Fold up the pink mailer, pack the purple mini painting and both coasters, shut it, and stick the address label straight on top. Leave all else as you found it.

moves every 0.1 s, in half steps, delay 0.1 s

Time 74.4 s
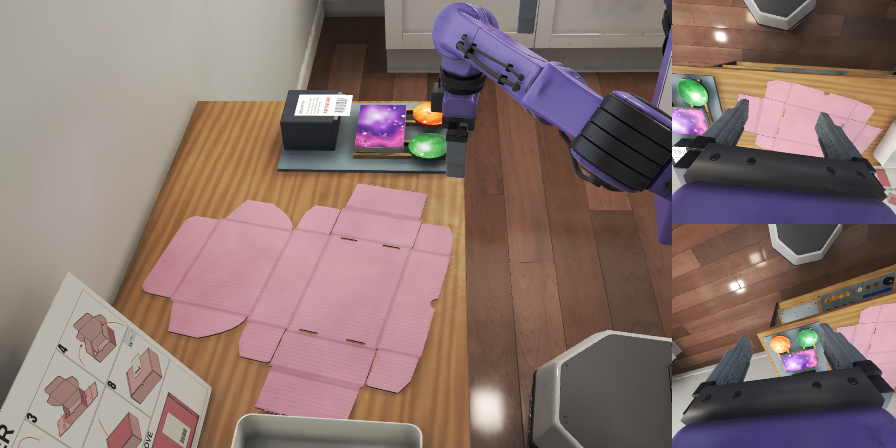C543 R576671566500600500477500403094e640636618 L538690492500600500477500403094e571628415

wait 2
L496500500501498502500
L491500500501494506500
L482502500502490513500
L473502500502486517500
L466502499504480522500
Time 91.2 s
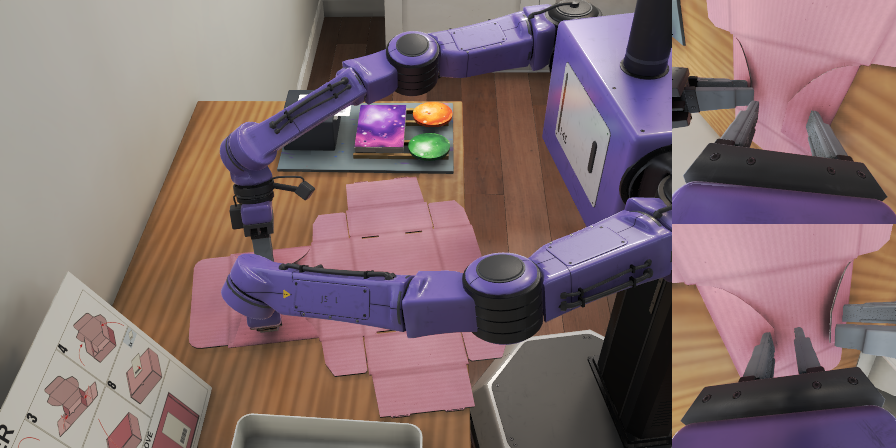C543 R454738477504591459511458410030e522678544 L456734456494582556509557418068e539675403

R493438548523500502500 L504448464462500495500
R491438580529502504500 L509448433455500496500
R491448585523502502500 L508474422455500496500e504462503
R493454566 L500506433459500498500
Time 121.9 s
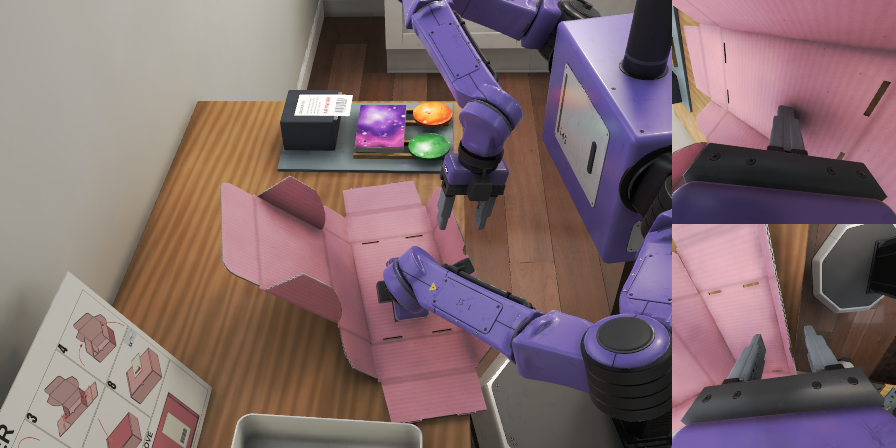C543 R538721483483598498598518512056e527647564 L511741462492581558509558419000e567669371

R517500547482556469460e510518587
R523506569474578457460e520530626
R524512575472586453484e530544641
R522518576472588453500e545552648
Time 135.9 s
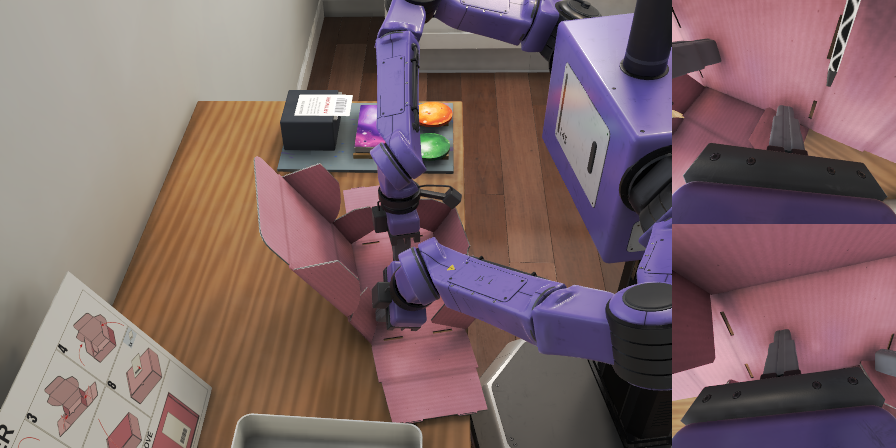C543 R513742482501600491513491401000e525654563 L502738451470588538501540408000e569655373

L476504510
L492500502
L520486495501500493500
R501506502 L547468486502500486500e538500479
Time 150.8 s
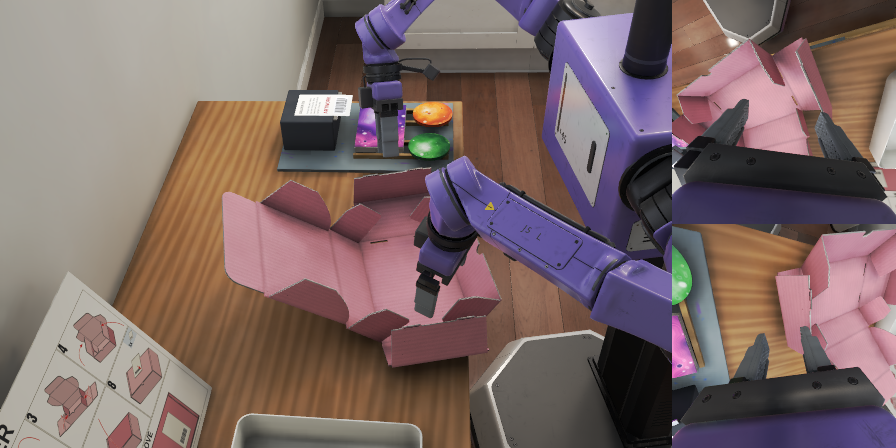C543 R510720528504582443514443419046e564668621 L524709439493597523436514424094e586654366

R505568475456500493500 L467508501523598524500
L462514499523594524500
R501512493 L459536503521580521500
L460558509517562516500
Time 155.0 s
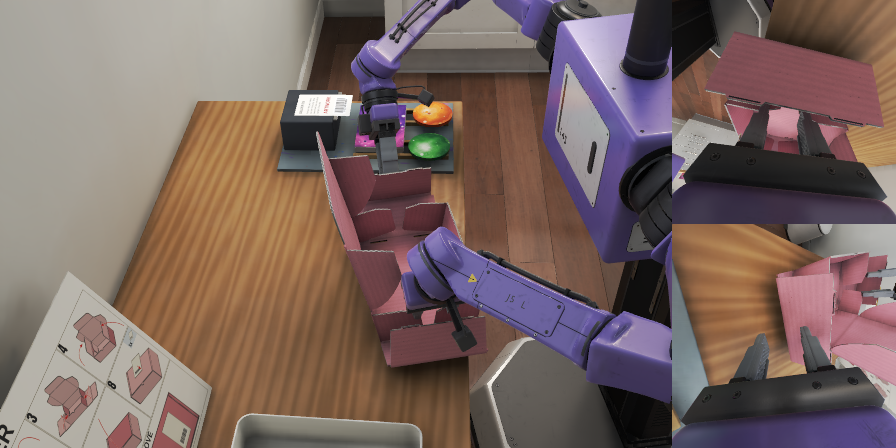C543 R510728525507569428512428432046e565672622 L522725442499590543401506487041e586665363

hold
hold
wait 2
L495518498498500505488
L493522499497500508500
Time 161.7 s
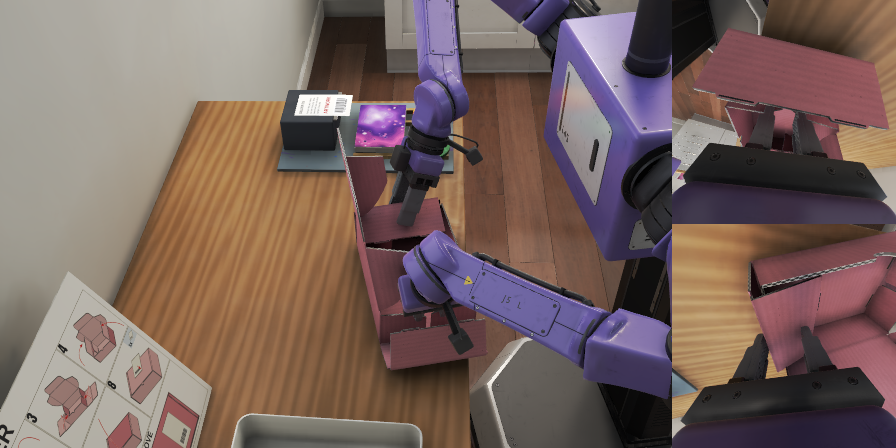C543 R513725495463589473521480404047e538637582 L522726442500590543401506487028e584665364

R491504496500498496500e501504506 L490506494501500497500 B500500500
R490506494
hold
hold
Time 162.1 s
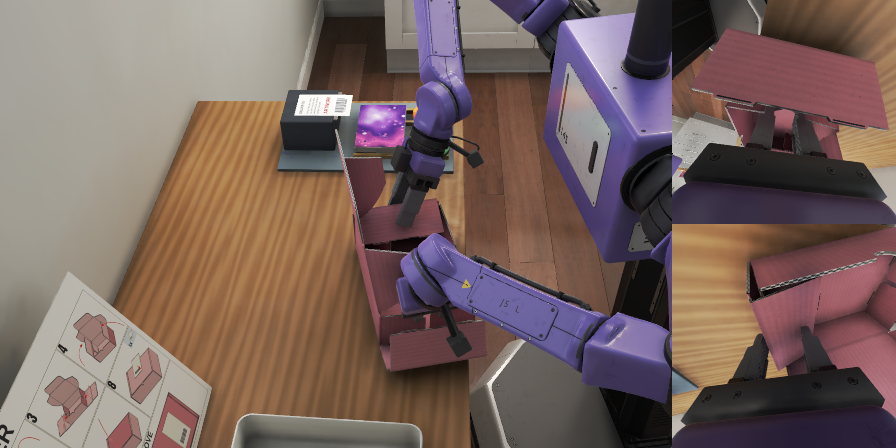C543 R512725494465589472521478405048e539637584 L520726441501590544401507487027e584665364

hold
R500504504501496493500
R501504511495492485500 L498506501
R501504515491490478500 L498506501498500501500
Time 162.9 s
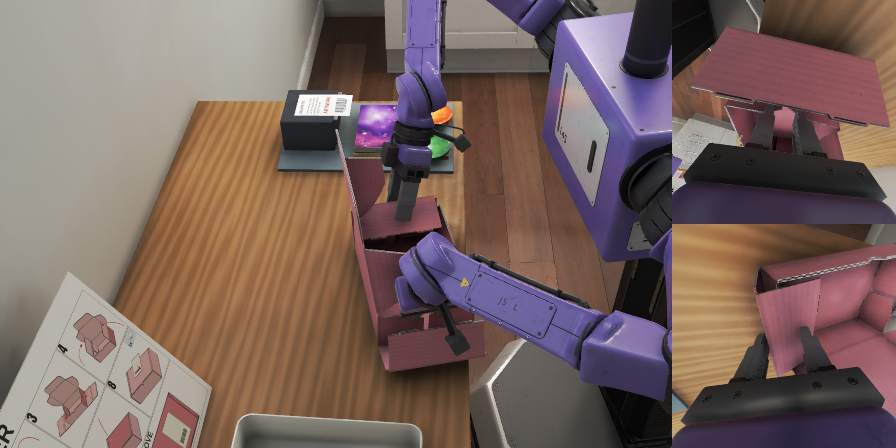C543 R512725498481590462524466409046e541645595 L520726441500590544401506487028e584664364

R495504521472492485500
R495504516480494487500
hold
R496502502496500497500
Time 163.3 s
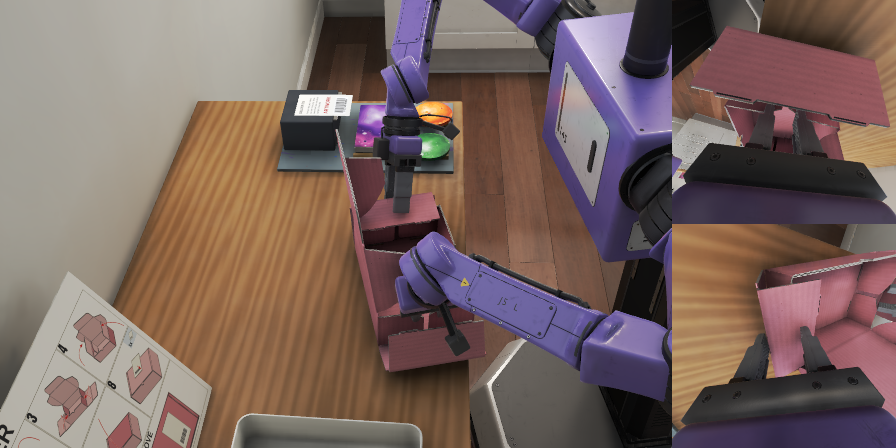C543 R512725501490586450524453415046e544653604 L520726441500590544401506487028e584664364

L501506497
hold
hold
hold
R502502486513502503500
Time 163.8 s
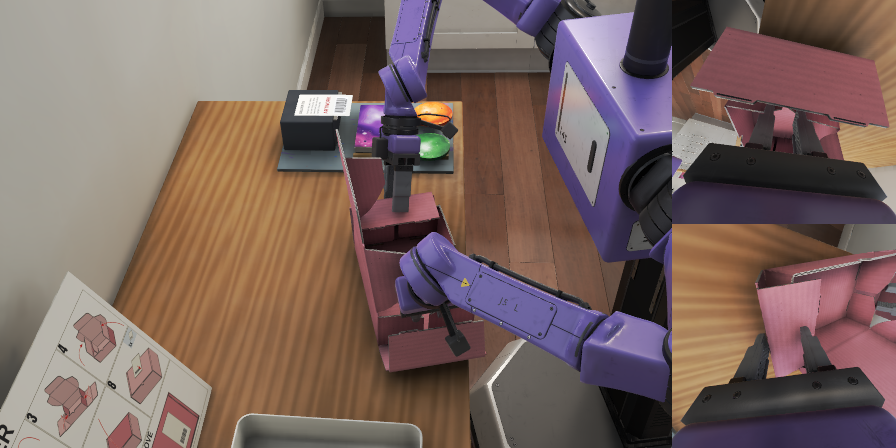C543 R512726501490586450524453415046e544653604 L520726441500590544401506487028e584664364

R504502471525504505500e468456436
R504506462530506510500
R503510465526506512500
R502510477516504510500
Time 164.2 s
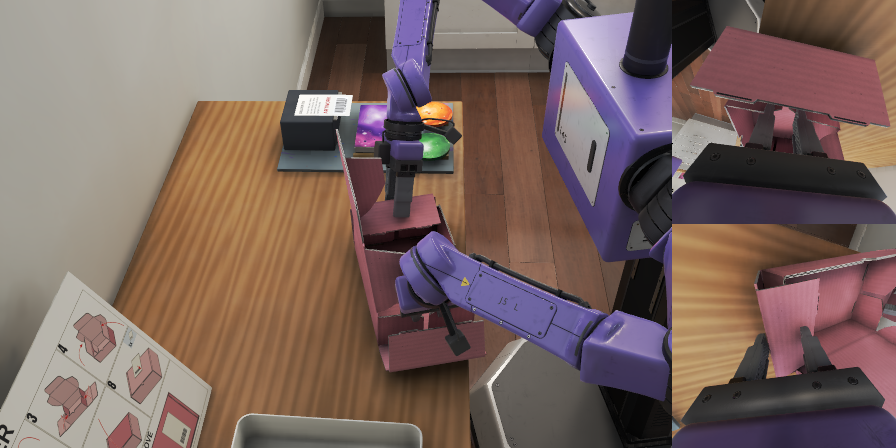C543 R512726497486591460523464410046e539645593 L520726441500590544401506487028e584665364

hold
R498504496
hold
hold
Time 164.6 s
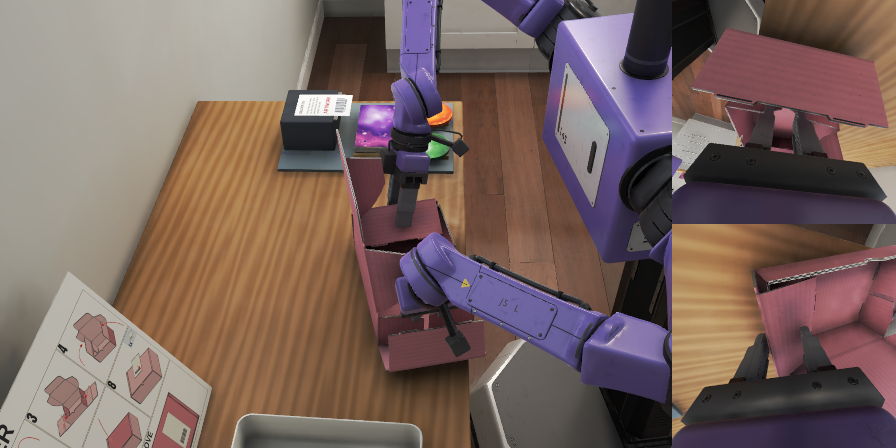C543 R512727495482592465523470408046e538643589 L520726441500590544401506487028e584665364

R496516496511504513500
R492530493521508525500
R489542492531512536500e481450395
R488544495531514540500
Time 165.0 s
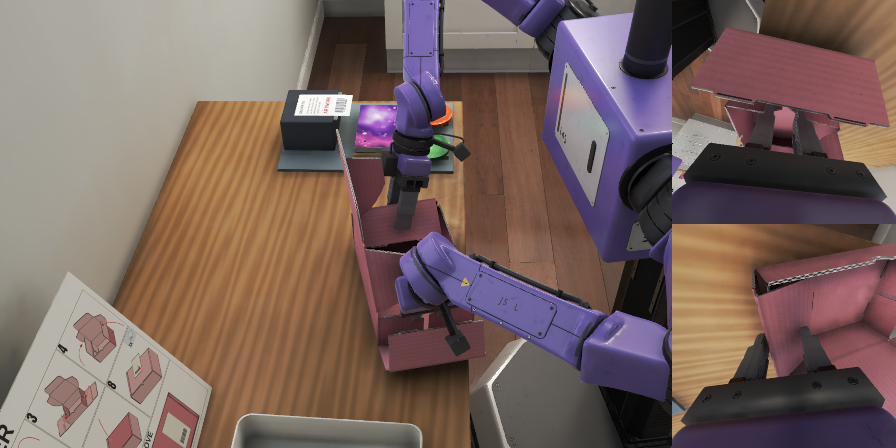C543 R512729494474592472523477405046e537638581 L520726441500590544401506487028e584665364

R487544504530516543500
R485534510525516541500
R488522508518510531500
R493510504509506518500
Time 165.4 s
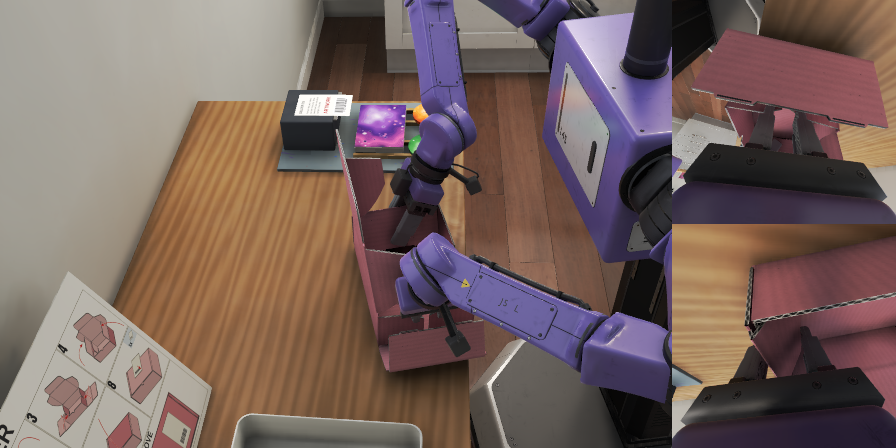C543 R510736495452587490517498401046e535633562 L520726441500590544401506487028e584664364

R496504502
hold
hold
hold
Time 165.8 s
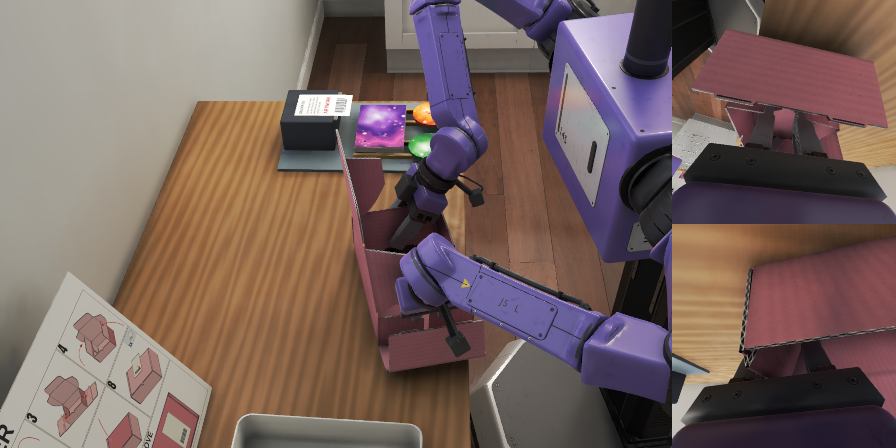C543 R509736495447585493515501401046e535633560 L520726441500590544401506487028e584665364

R496502511503500501460
R493504517504502503460
R494506519504502504460
R496508511504502503490
R497508504505502502493
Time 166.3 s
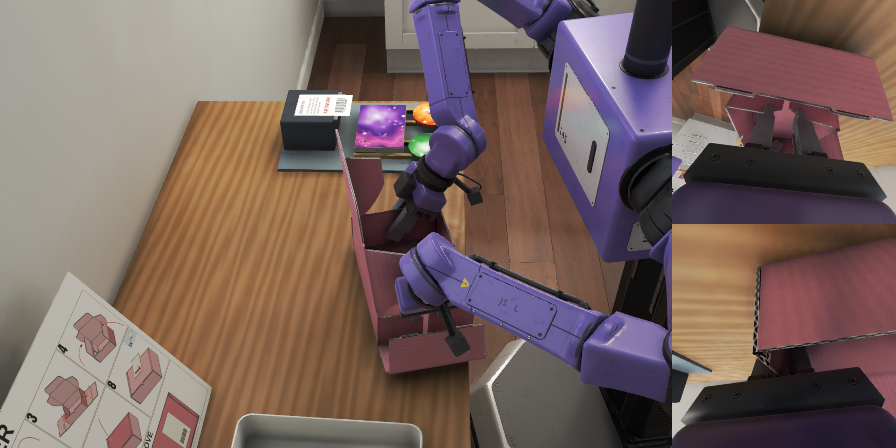C543 R509737497446584494515502401017e535632561 L520726441500590544401506487029e584664364

R498510501504500500492 L503502496
R498510501503500501492 L507478487
R498510501504500500493 L514448475
R498508501504502500493 L517420467
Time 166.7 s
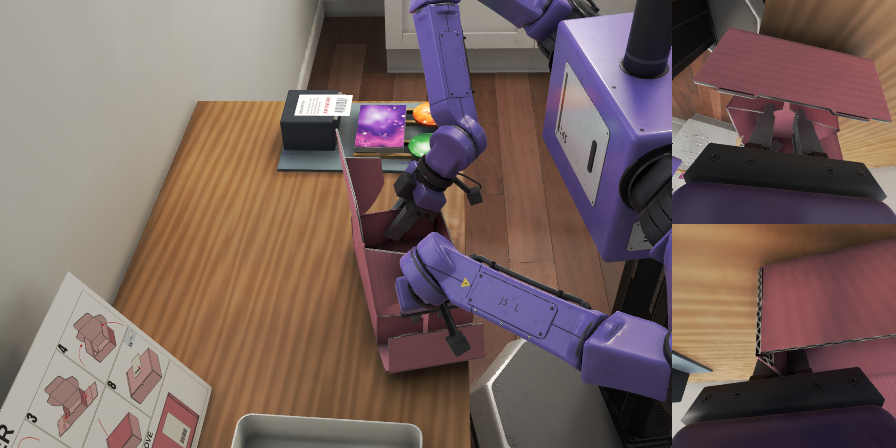C543 R509737497446584493515502401014e535632561 L521725440500590544401506487029e586664363

L514414466499494498500
L504436476496470493500
R497508504 L495464485491440487500
R496508518e496506511 L489486492488418481500
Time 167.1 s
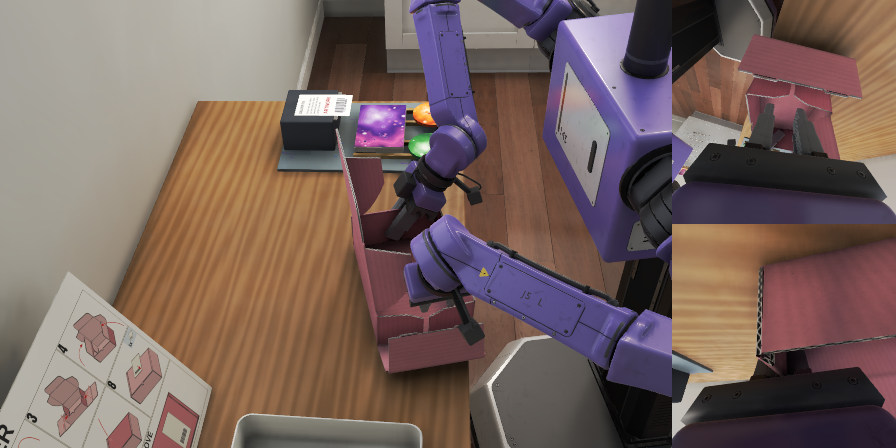C543 R509737498446584494515502401013e535633561 L523712435498590543403508479029e592664362

R492508538e501504529 L489496496486408480500
R487508555 L491498500486404480500
R488508562 L493496504485404483500
R493510548 L494496505485404483500e477466512
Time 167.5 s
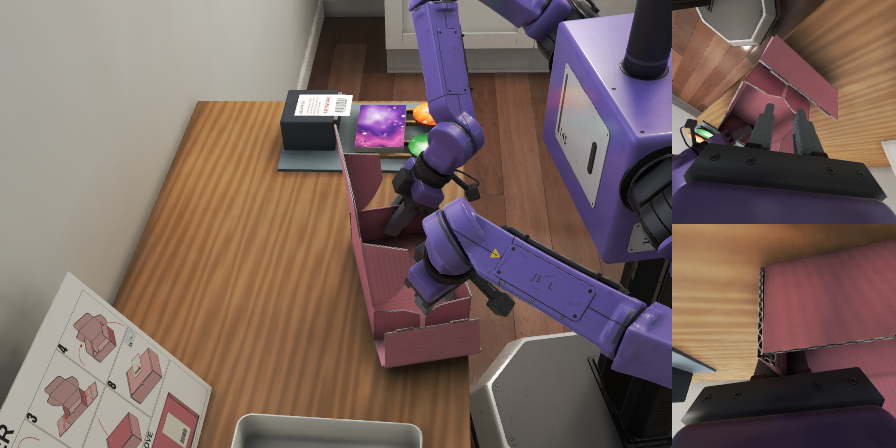C543 R508737503446584494515502401013e536633568 L522711434489594532427514433029e591661363

R496514527 L496496506487404482500
R497514513 L497496508487404482500
L499496507488406481500
L499498498495414480500
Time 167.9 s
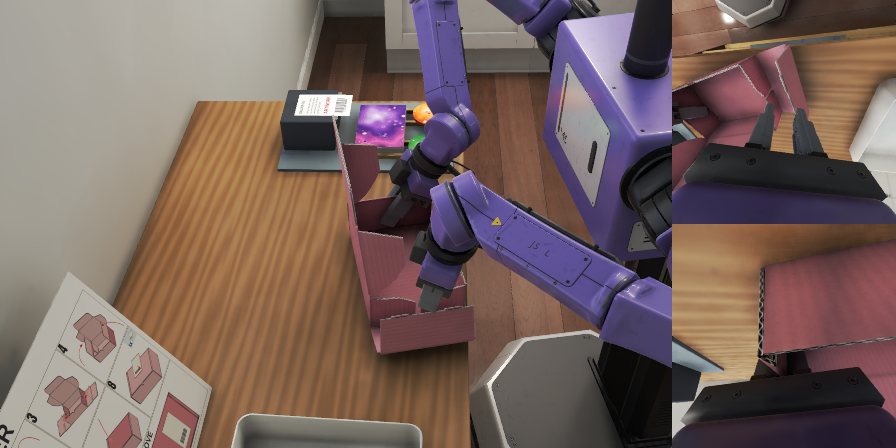C543 R507737506446584494514502401013e537633571 L521710435485598516474512404029e586653366

L503504479507428483500
L508514440530456487500
L513528411551480495500
L513558411574498501500
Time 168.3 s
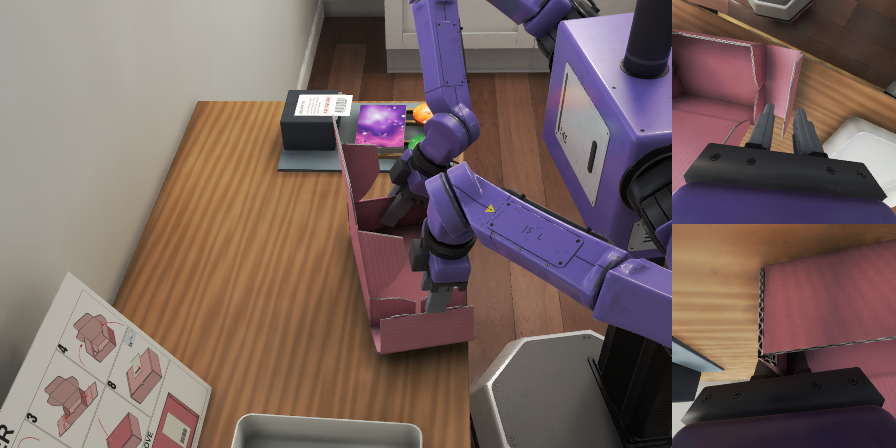C543 R507737507446584494514502401013e537633570 L522711430488598517512519403029e593659363

L510588435586504506500
L504606480582506508500
L498600519569504508500
L495570530545502504500
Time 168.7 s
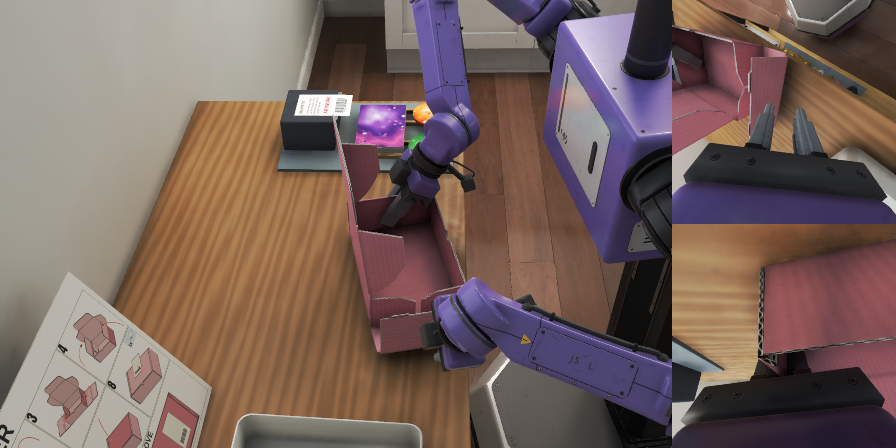C543 R507737507446584494514502401013e537633571 L524725421487579560510561421029e610681361

hold
hold
hold
hold
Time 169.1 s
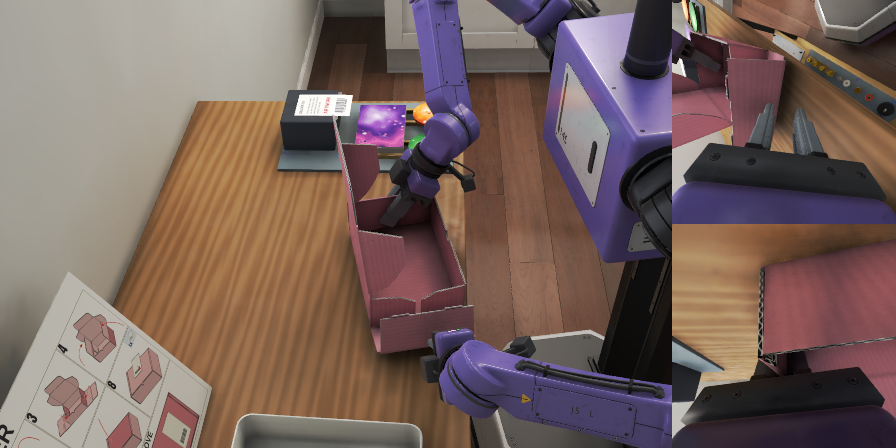C543 R507737507446584494514502401013e537633571 L523731424487570570509572431029e610682361

hold
hold
hold
L496500502
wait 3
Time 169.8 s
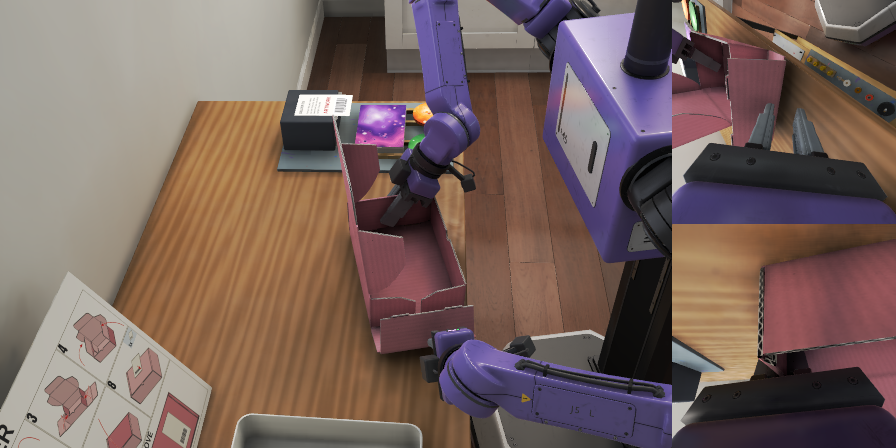C543 R507737507446584494514502401013e537633571 L523731424487570570509571431029e609681360

L489506510513502503517
L482510522522504504500
L478508545527504504500
L479502562520502504500
L485490563511500504500
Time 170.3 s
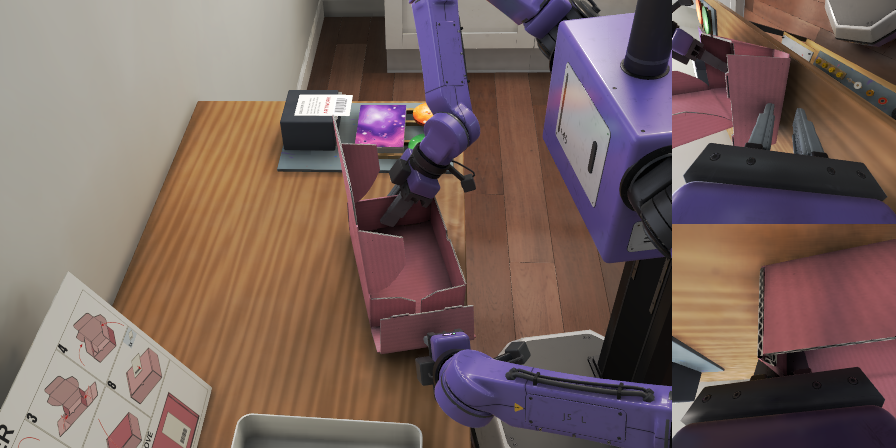C543 R507737507446584494514502401013e537633571 L521732429487561578506579439029e604676360

L491482554504500507500
L495474538498500514500
L497474526494500519500
L498482514495498516500
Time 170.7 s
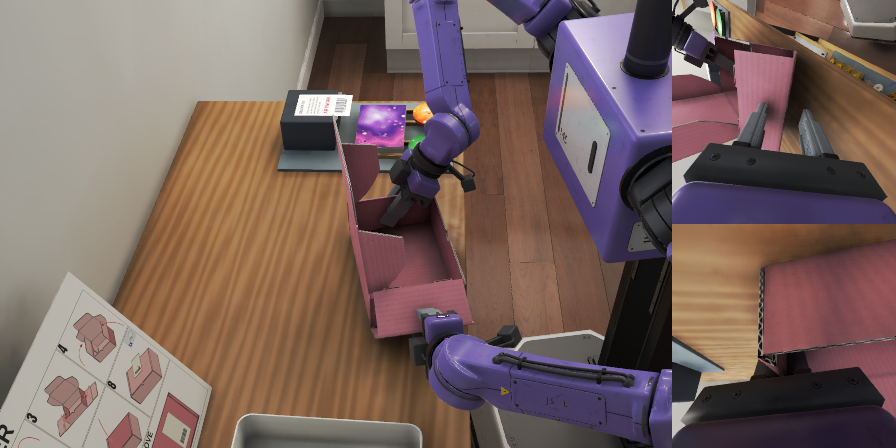C543 R507737507446584494514502401013e537633571 L520729437484559579502580440046e602675360

hold
L497498504
hold
hold
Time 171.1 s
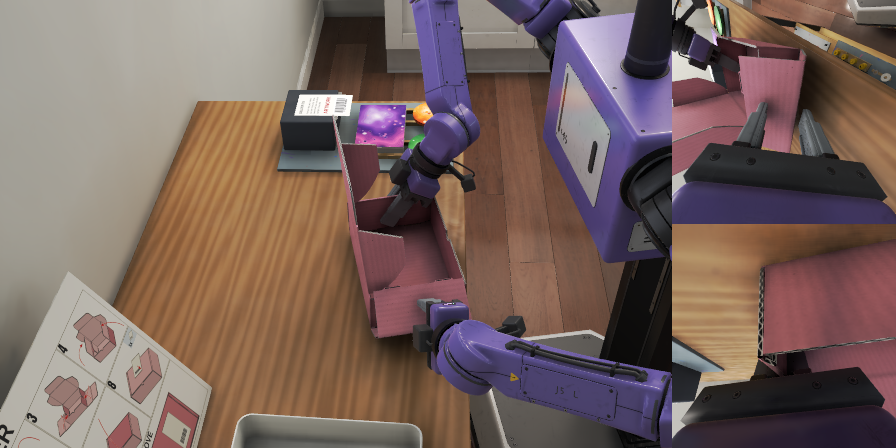C543 R507737507446584494514502401013e537633571 L520727438480559578498579439046e604677360

hold
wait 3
L498504501
hold
hold
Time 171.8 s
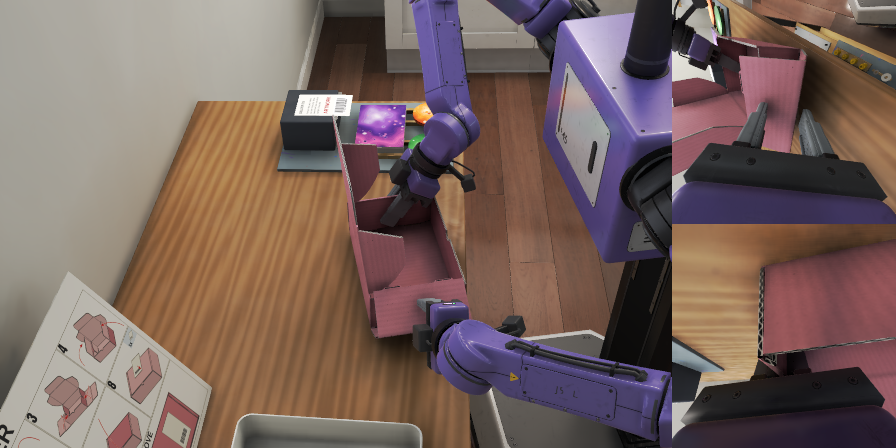C543 R507737507446584494514502401013e537633571 L520727438480559578498579439046e604677360

hold
L499500503
hold
L496504504496502500500
L491512509490502498500
L488516513485500496500
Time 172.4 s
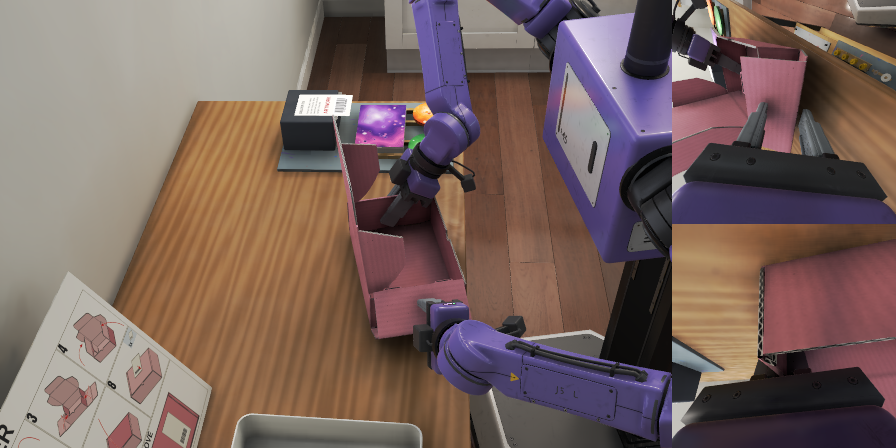C543 R507737507446584494514502401013e537633571 L520728438480560577497579438046e603675360

L489516514483498497500
L492508515483496497500
L494500519481496498500
L496492522477496498500e473468504
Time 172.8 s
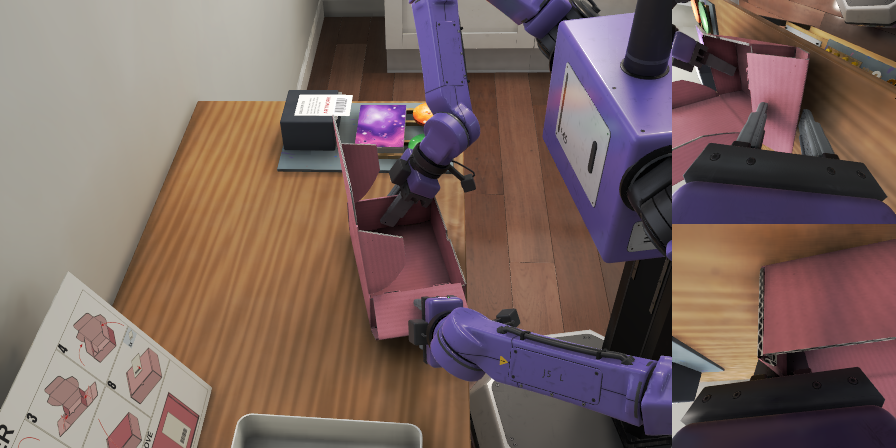C543 R507737507446584494514502401013e537633571 L519730440481567572499573431046e598670361

L497488530469496500500
L497484535463494503500
L498482537460494504500
L500486531465494506500
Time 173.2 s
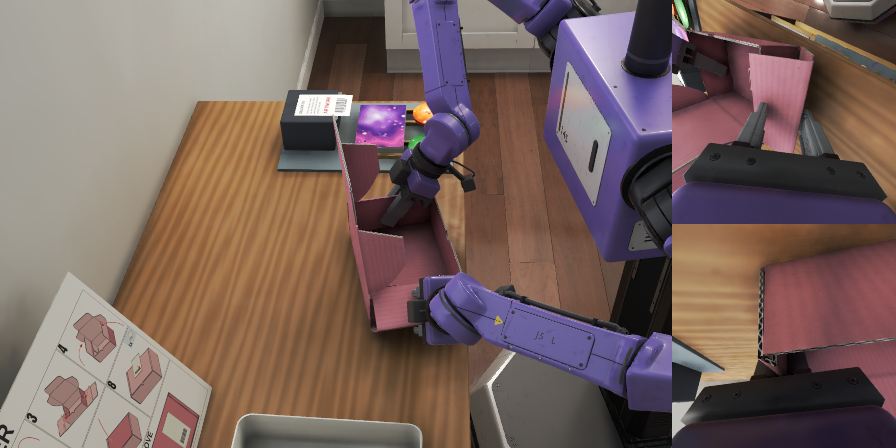C543 R507737507446584494514502401013e536633571 L518727445478580556501558418046e592661362

hold
L500496509
L499498503
hold
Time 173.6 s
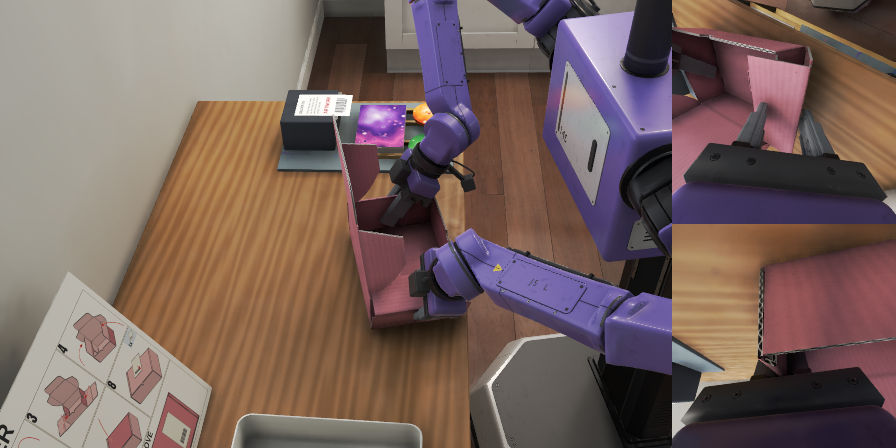C543 R507737507446584494514502401013e536633571 L519726447475584548501550413046e589655365

R498514505504500500500
hold
hold
L495500516485496496500
L493502530473492496500
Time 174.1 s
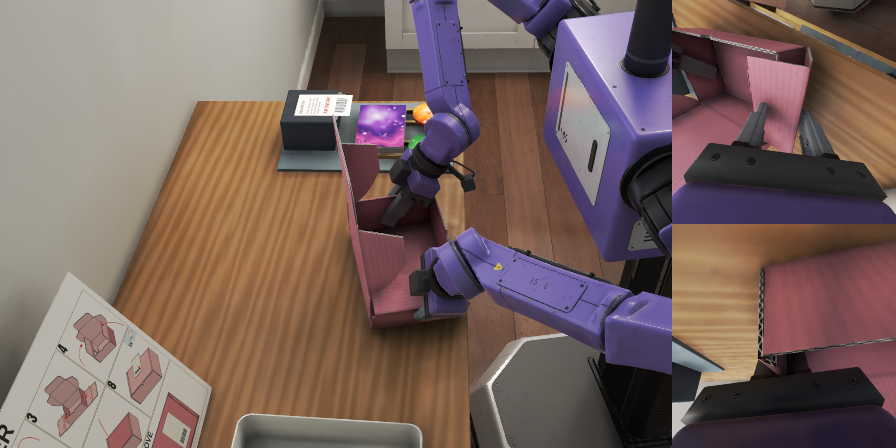C543 R507737507446584494514502401013e536633571 L519726447475584548501550413046e588654365

L491506540466492499500
L490514538469492504500
L488526526466492513500
L488538513462490519500
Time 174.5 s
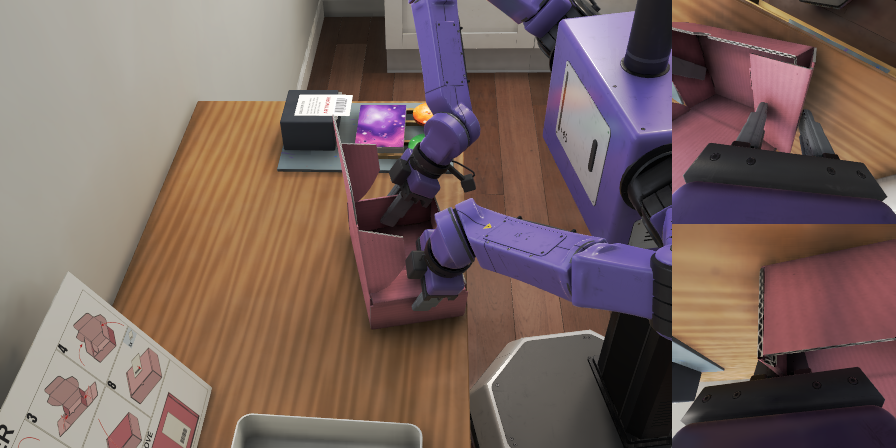C543 R507737507446584494514502401013e536633570 L518727453473591531506533406046e576637378

L488544504458488523500
L488544499458486528500
L488540495460486531500e436466608
L488536490464486531500
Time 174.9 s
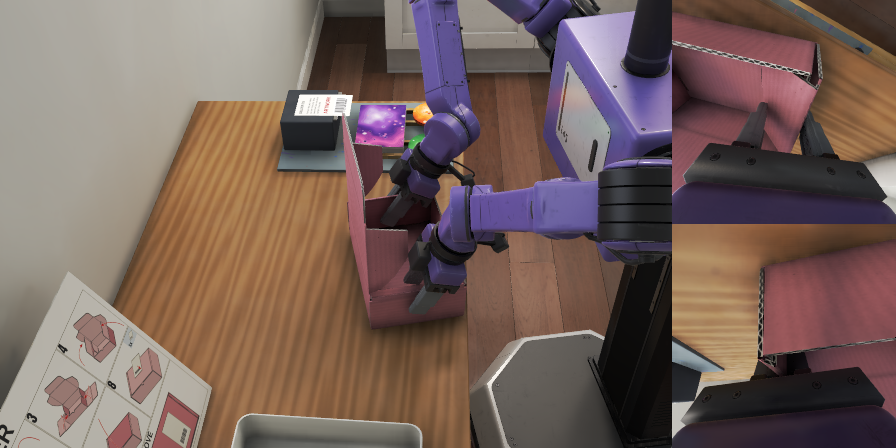C543 R507737507446584494514502401013e536633570 L516733453460591506510511401046e564626397

L491524491476490523500
hold
hold
hold
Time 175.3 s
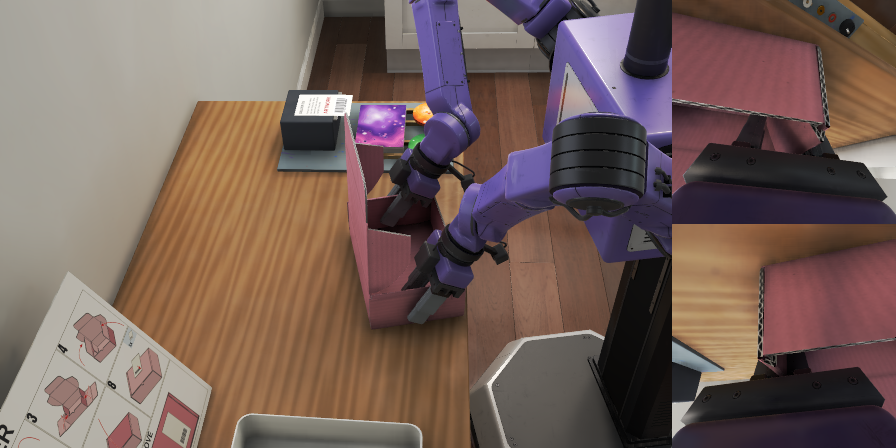C543 R507737507446584494514502401013e537633571 L515737452448585492514500401046e559626405

hold
L497502490496498502460
L498502483495498503460
L498504483495498503460
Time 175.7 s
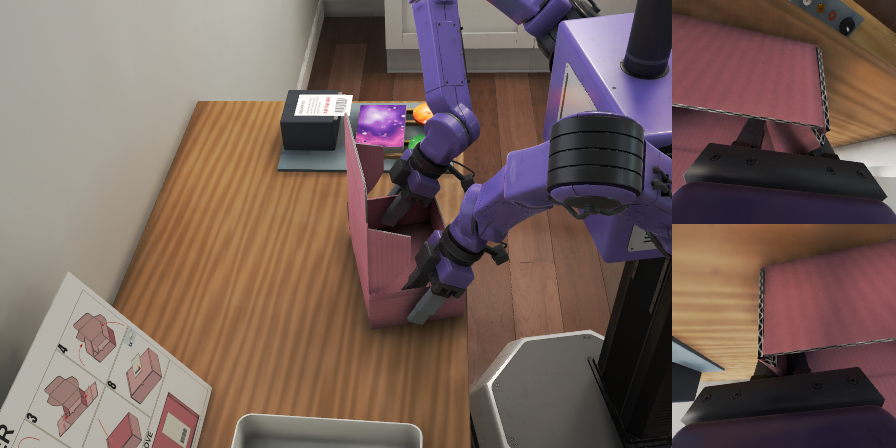C543 R507737507446584494514502401013e537633571 L515737452448585492515499401031e559626405

L498504492497498504490
L497506499496498502492
L497506499496498502491
L498506501496498500492
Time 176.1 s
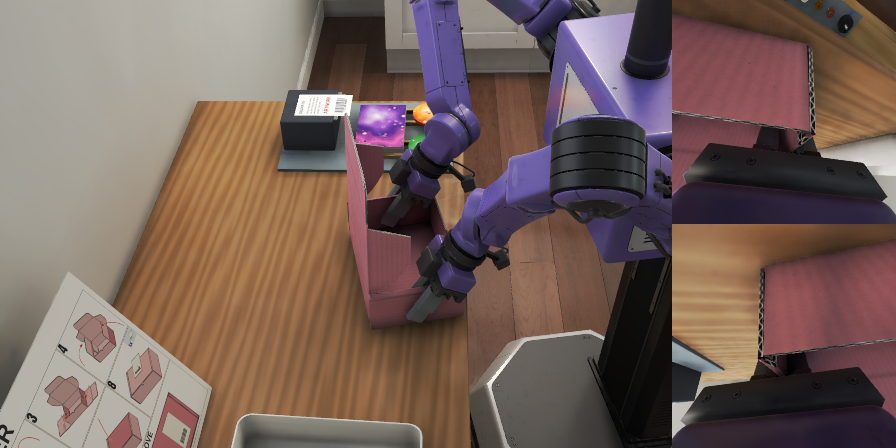C543 R507737507446584494514502401013e537633571 L515737450447584491515499401015e560626404

L498506501496498500493
L498506501496498500493
L496506502497498499493
hold
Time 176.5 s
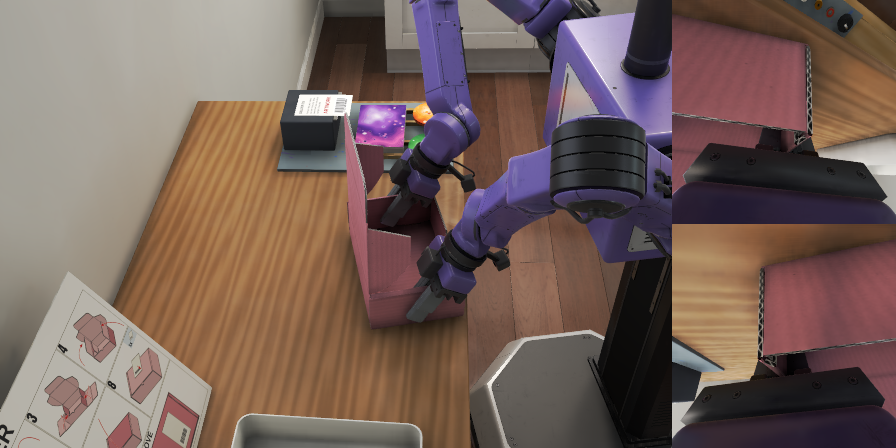C543 R507737507446584494514502401013e537633571 L515737450447584491515499401014e559626404

hold
hold
L496506502
hold
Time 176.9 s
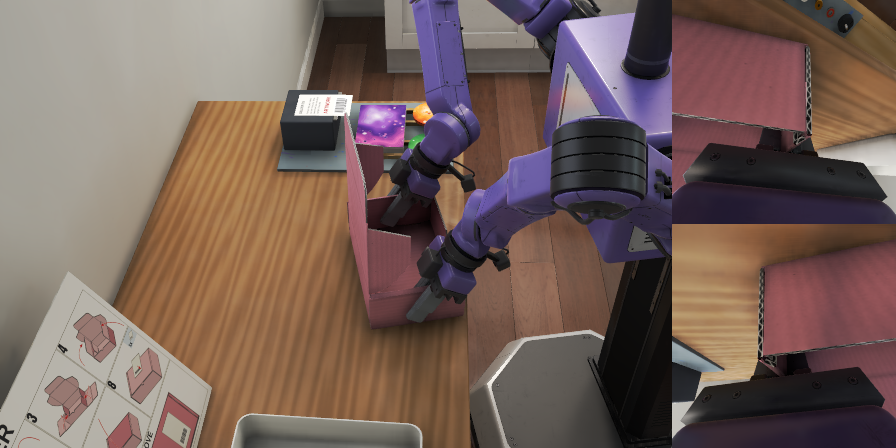C543 R507737507446584494514502401013e537633571 L515737450447584491514499401013e559626404

hold
hold
hold
hold
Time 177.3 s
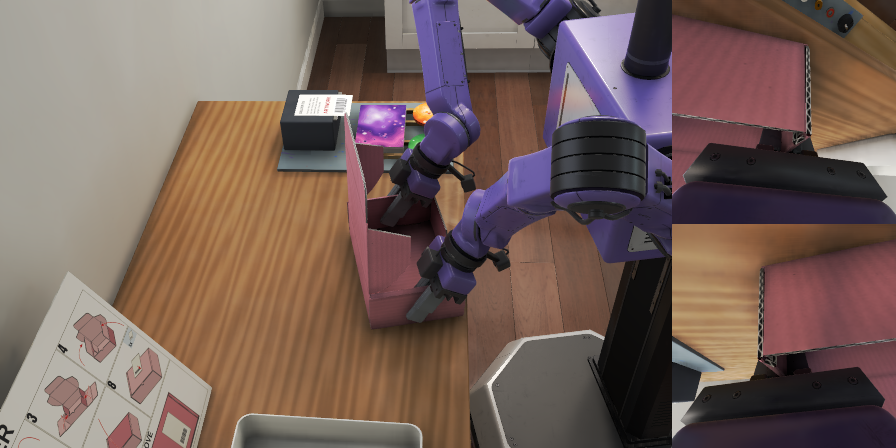C543 R507737507446584494514502401013e537633571 L515738450447584491514499401013e559626404

hold
R498512505509506500500 L497508499491494500500
R498512505514510502500 L498510496486490498500
R497514504514512502500 L498512496
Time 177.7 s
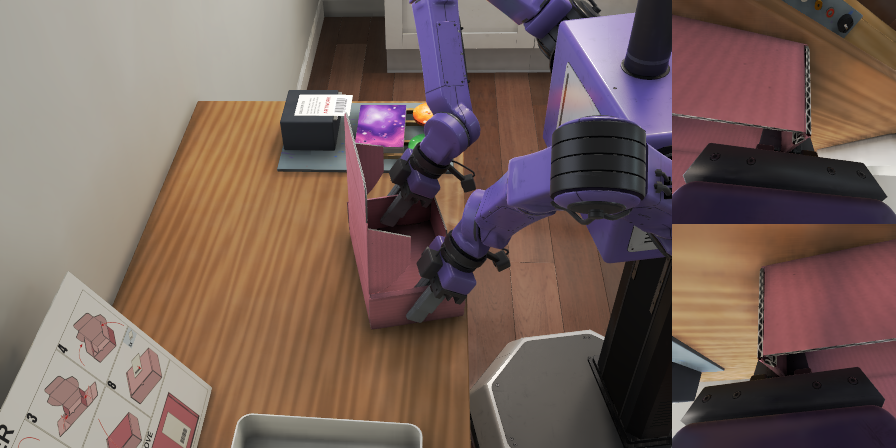C543 R507737507446584495514503401013e537633570 L515738450447584491515498401013e559626405

R497516504 L496514497
L497516499491492500500
R496518502
hold
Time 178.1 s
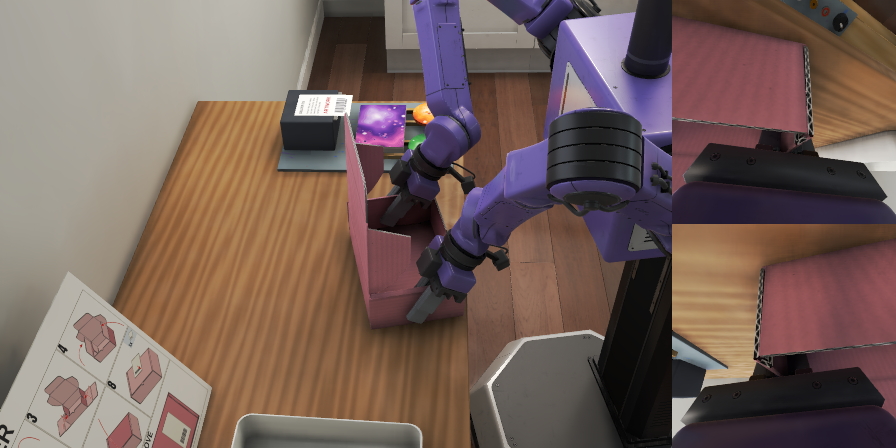C543 R507737507446584498512505401015e536632568 L515738449448584488516495401014e559625406

hold
R496516502507506501507 L496516500494494501507
R496516502507504501500
R496516502505504502507 L496514502496496502507
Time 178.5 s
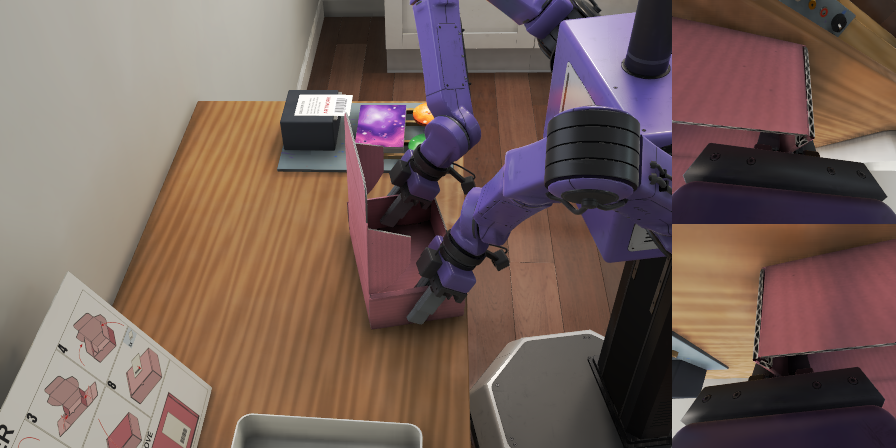C543 R507738508446584500511507401016e536632567 L515738449448584487516495401016e558625407

R496516500501502502500
L496514502499498503500
hold
R496514500501502502500
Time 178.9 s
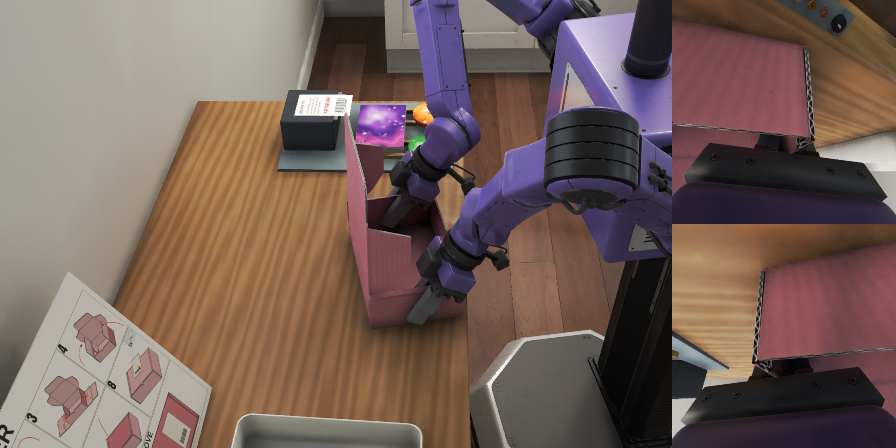C543 R507738507446584499511506401016e536632567 L515738449448585487516495401015e558626407

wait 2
R496516500 L496514500
R496518500 L496516500496496502500
L496518500
R496520500 L496520500
R496520500 L496520500497498504500
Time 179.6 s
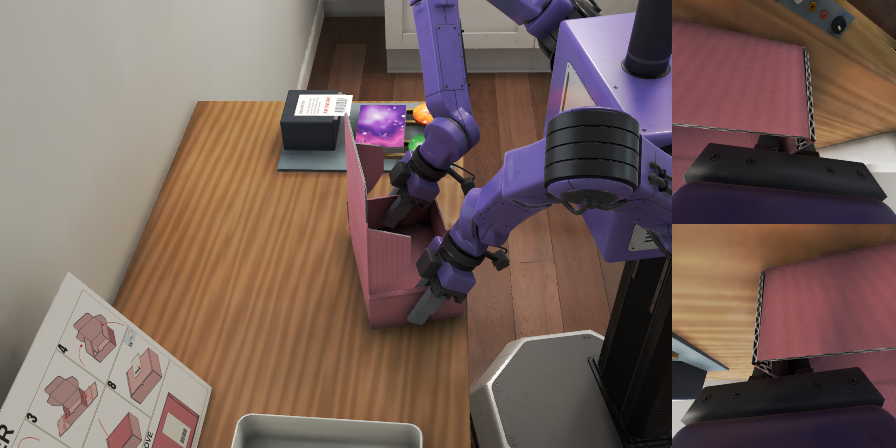C543 R507738507447585499511506401016e536632567 L515739449449585487517495401016e558626407

R496522500
hold
hold
hold
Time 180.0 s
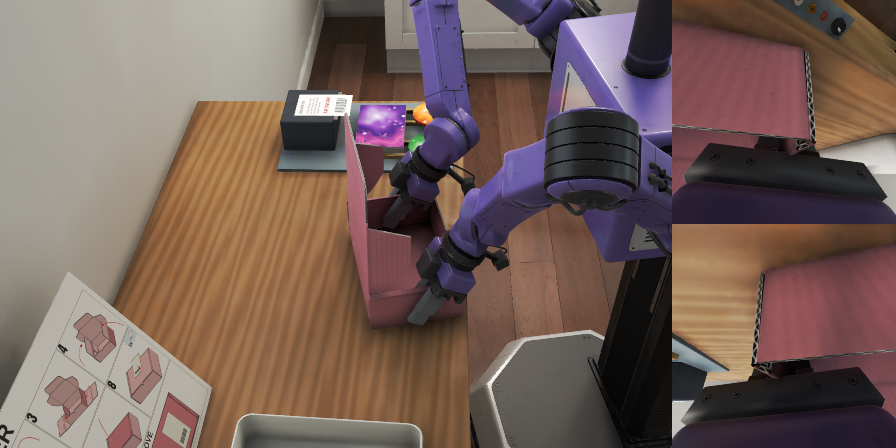C543 R507738507447585499511506401016e536632567 L516739449450585488517496401016e558626407

R494520501503500505509 L493518499496498506509
hold
L495518498
R494520501 L495520498
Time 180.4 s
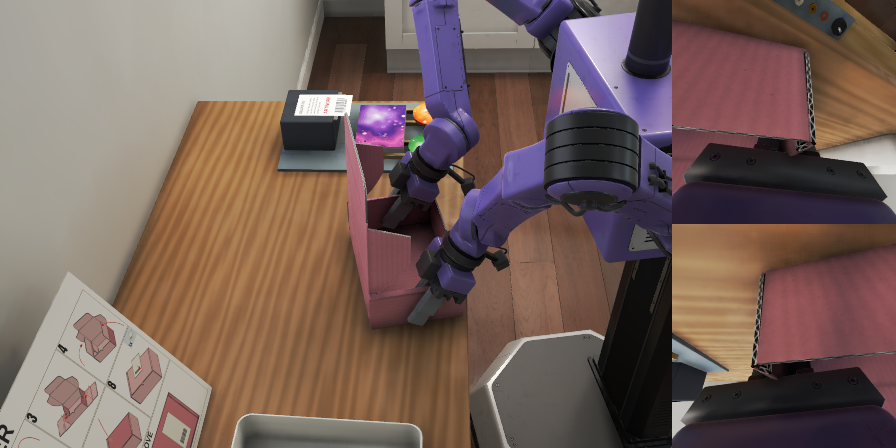C543 R507739507448585499511506401017e536633567 L516739449449585488516496401016e558626407

hold
hold
L495520498
R494520501
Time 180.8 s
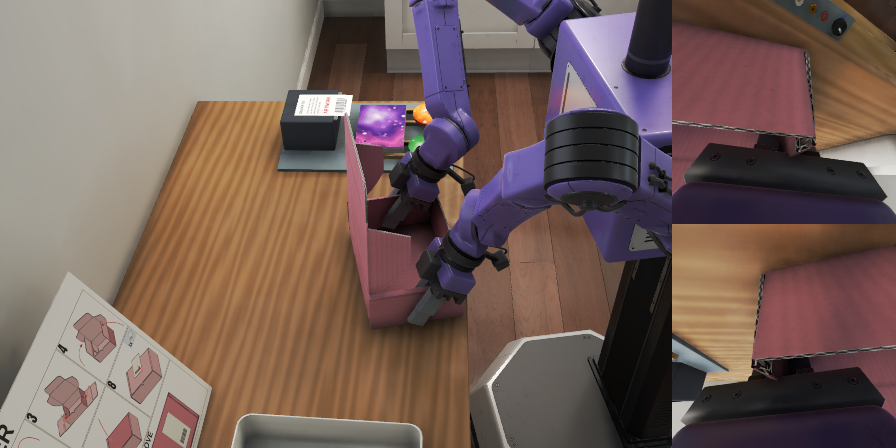C543 R507739507448585499511506401017e536633567 L516739450450586488516496401016e558626407

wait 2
R494522501 L495520498
L495522498
R494524501 L495524498
R494526501501502506500
L495526498
R494526501
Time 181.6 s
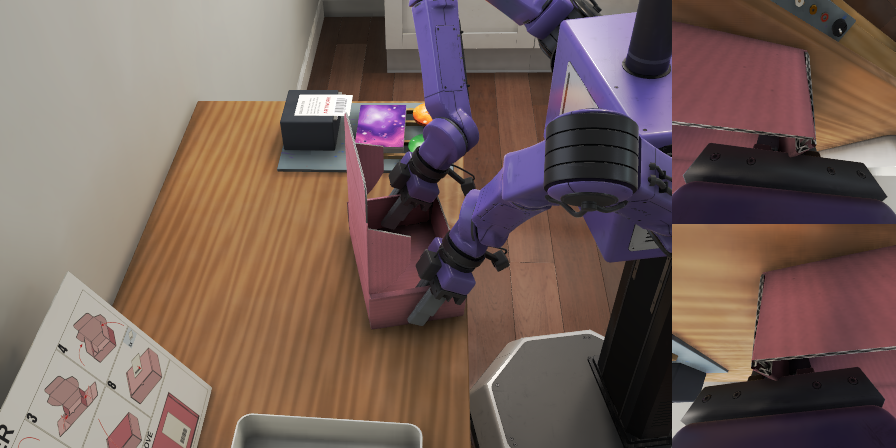C543 R507739507448585499512506401017e536633567 L516739450450586489516496401017e558626407

hold
R493504499500500500500 L493504499500500500500
hold
R493502499501500502500
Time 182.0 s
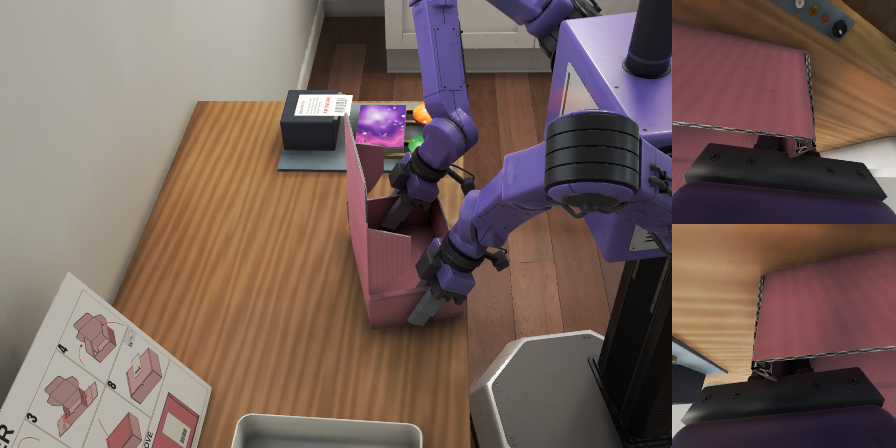C543 R508739507450586498511505401017e536633568 L516739450451587490516497401017e559626406

hold
hold
R495506503504502507504 L495504498492496506504
R495506503506504513500 L496504496487494509500
